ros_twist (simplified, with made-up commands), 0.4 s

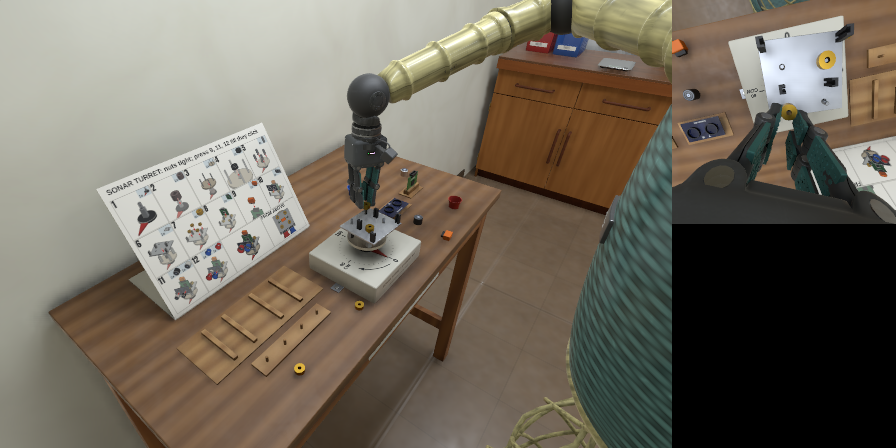R 641 -239 157, -3 7 -100, 51 86 4, 18. Base. Camera 238 427 648, 47 -65 -59, -81 -58 0

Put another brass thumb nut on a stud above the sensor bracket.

twist: {linear: {x: -0.002, y: 0.000, z: -0.005}, angular: {x: 0.00, y: 0.00, z: 0.00}}
gripper: {position: 0.000}
cmd_vel: {linear: {x: 0.000, y: 0.000}, angular: {z: 0.000}}
